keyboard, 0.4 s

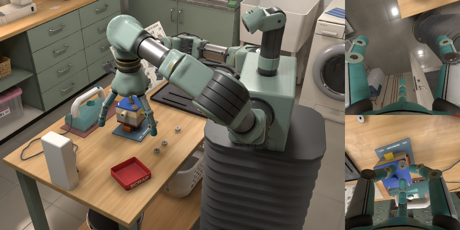R -167 862 1369, 0 100 0, -95 0 -30, 31, tips 0 -23 147, 21 12 147, -20 12 147. L -108 584 828, 0 100 0, 28 0 96, 142, tips 0 82 147, 71 -41 147, -71 -41 147. Base. Camera 1060, 0 57 82, 100 0 0

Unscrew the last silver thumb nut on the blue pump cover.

R> f3 x1
